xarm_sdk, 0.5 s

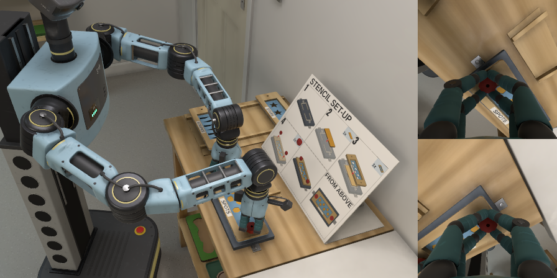R 592 -249 50, -1 0 -100, -18 -98 0, 0, tips 19 -4 130, 19 6 130, -19 12 130, -19 -9 130. L 507 -68 51, 0 0 -100, 97 -23 0, 0, tips 19 6 130, 19 -7 130, -19 -9 130, -19 10 130. Base. Camera 552 -961 952, -8 76 -65, 99 11 0
right.set_servo_cartesian([591.9, -248.6, 50.4, -180.0, 0.4, -10.6])
right.set_gripper_position(0)
right.move_thumb(19.4, -4.2, 129.6)
right.move_index(18.6, 6.4, 130.4)
right.move_middle(-18.6, 11.7, 129.8)
right.move_ring(-18.6, -9.4, 130.1)
left.set_servo_cartesian([506.8, -67.6, 51.0, -179.9, -0.2, 76.8])
left.set_gripper_position(0)
left.move_thumb(19.5, 6.5, 129.9)
left.move_index(18.6, -7.3, 130.0)
left.move_middle(-18.6, -8.7, 130.2)
left.move_ring(-18.6, 9.6, 130.5)
base.move(0.0, 0.0, 0.0)

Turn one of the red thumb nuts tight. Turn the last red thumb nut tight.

right.set_servo_cartesian([590.4, -247.4, 51.3, -180.2, 0.4, -82.4])
right.move_thumb(18.9, 1.6, 126.8)
right.move_index(18.6, -5.2, 124.8)
right.move_middle(-18.6, 0.7, 125.0)
right.move_ring(-18.6, 1.5, 125.2)
left.set_servo_cartesian([506.2, -67.6, 51.2, -180.0, -0.3, 4.9])
left.move_thumb(18.8, 0.7, 127.4)
left.move_index(18.6, 2.9, 125.6)
left.move_middle(-18.6, 1.7, 125.8)
left.move_ring(-18.6, -1.4, 125.8)
base.move(0.1, 0.0, 0.0)
